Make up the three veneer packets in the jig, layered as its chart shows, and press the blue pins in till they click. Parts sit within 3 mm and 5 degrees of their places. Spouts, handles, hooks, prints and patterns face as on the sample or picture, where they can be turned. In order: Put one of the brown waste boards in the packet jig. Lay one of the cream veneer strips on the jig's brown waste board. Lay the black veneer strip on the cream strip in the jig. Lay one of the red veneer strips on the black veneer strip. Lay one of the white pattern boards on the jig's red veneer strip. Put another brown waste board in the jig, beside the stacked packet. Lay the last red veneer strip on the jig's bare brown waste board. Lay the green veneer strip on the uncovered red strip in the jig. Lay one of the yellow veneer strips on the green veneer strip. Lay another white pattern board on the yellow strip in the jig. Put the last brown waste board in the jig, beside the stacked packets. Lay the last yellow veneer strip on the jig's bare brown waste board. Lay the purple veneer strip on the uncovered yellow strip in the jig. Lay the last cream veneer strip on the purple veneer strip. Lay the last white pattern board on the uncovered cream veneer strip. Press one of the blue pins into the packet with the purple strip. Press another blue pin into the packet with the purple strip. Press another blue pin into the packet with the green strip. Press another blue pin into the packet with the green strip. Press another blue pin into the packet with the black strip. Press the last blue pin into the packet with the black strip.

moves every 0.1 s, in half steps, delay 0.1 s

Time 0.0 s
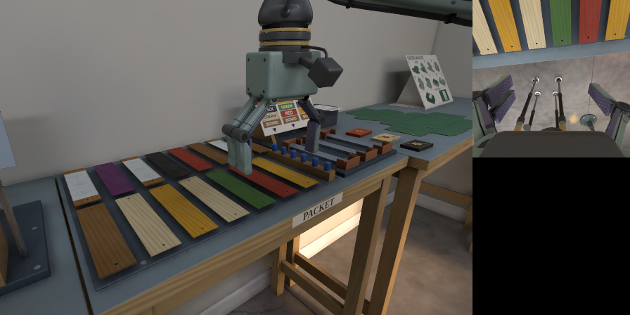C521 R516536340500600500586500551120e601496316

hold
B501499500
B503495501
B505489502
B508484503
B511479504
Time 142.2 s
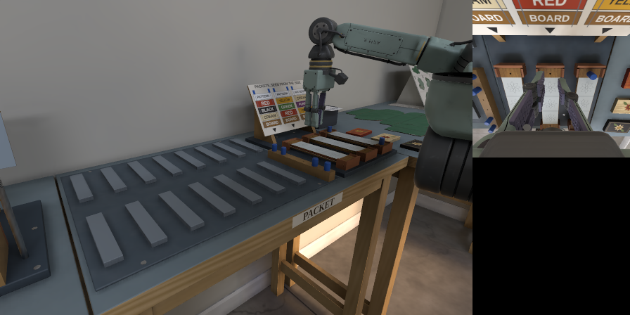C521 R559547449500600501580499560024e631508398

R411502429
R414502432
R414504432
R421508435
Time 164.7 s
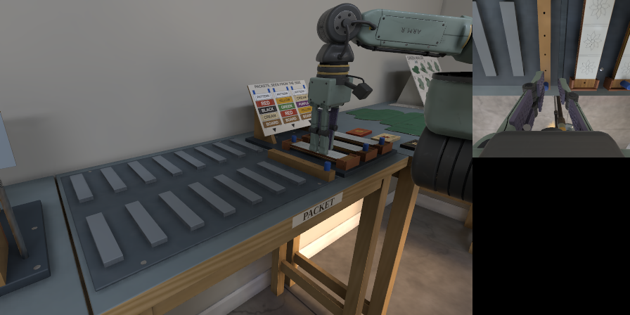C521 R551549393500600501580499561025e640501387

hold
R500504497
hold
hold
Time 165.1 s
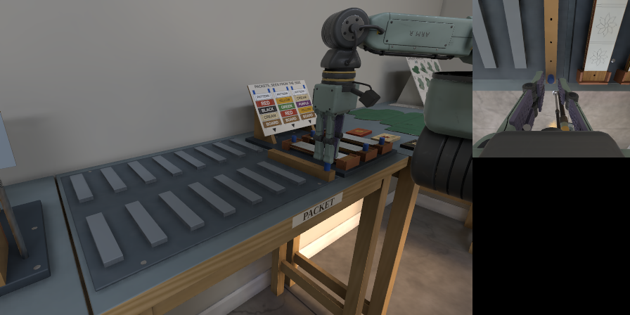C521 R552551389500600501580500561025e642501386

R500514500
R500528497
R500528497
R500518500500500500476
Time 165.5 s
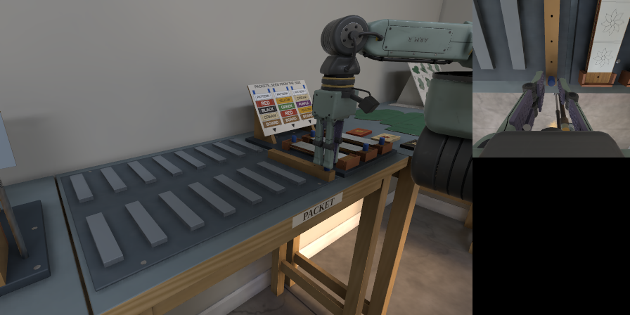C521 R552555388500600500580500561025e642503386

R500510500
hold
R500502500
hold
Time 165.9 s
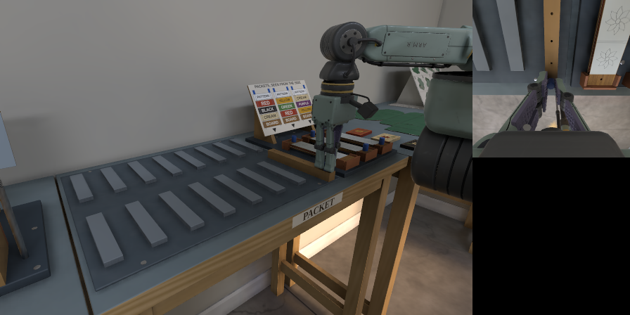C521 R552556388500600500580500561012e642504387

hold
hold
hold
R500488500
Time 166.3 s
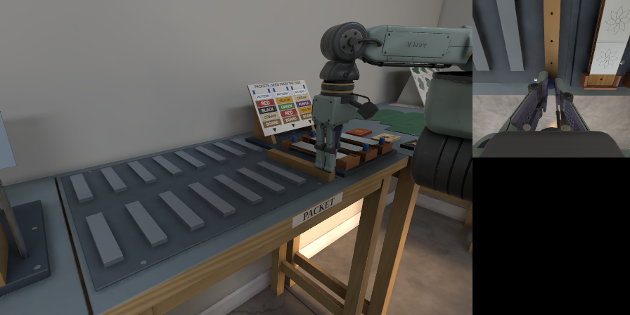C521 R552556388500600500580500561012e642504386

R500476500
R500462500
R505456504e500482490
R523458522e514496480
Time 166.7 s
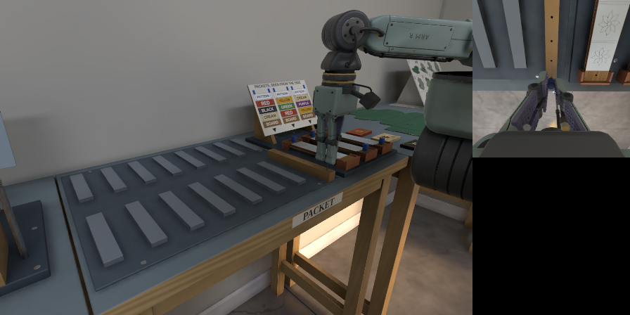C521 R552551388500600500580500561012e642502386

R547466541e531516471
R567486558e541536466
R571502564e543524455
R555514550e531500453
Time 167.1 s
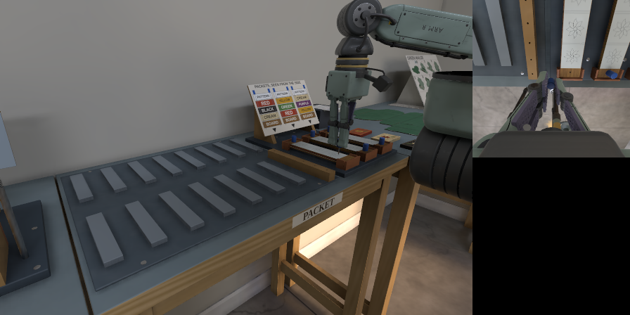C521 R562545398499600500580501561012e647505381

R533520530e518496468
R514516511e507502488
Re503502497
hold
